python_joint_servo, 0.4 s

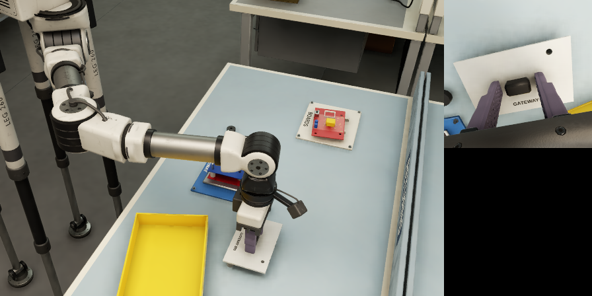R joints 42 92 -89 67 -89 92 9, 870 -93 36, -1 0 -100, 28 -96 0, 43. Torso joints 618. Base. Camera 1214 -689 837, -45 63 -63, 81 59 1
arm.servo_j([0.735, 1.598, -1.552, 1.178, -1.552, 1.604, 0.162])
arm.gripper.move(0.043)
torso.move(0.618)
base.move(0.000, 0.000, 0.000)

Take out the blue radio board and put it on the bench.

arm.servo_j([0.751, 1.641, -1.524, 1.234, -1.519, 1.643, 0.206])
